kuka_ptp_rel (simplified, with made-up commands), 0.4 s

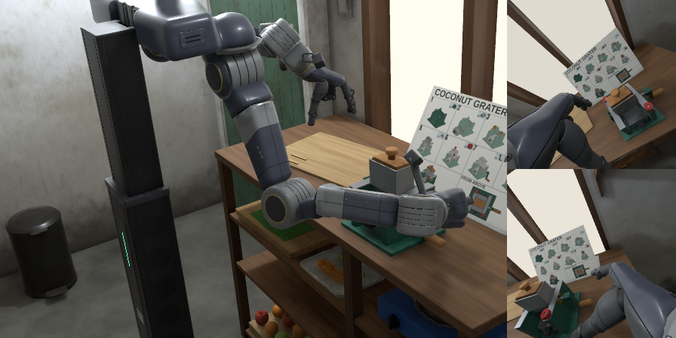R joints 84 37 -13 62 -105 105 163, 353 -513 216, 27 82 -50, 95 -31 -1, 96, tips 15 -12 123, 24 106 124, 7 107 126, -10 40 66, -21 39 59. L joints -30 84 -76 85 45 -116 102, 333 -196 331, 1 0 -100, -100 -3 -1, 96, tips 15 12 123, 24 -106 124, 7 -106 126, -10 -41 66, -22 -39 59. Torso joints 700. Base. Camera -478 -1396 870, 40 82 -42, 87 -48 -10

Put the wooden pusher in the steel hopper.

R: PTP_REL {A1 0.01, A2 -0.17, A3 -0.07, A4 -0.28, A5 -0.12, A6 -0.18, A7 -0.45}
L: PTP_REL {A1 0.10, A2 -0.28, A3 -0.40, A4 0.38, A5 -0.01, A6 0.15, A7 0.50}
L: GRIP(95.5)
SET_torso({t1 3.0})
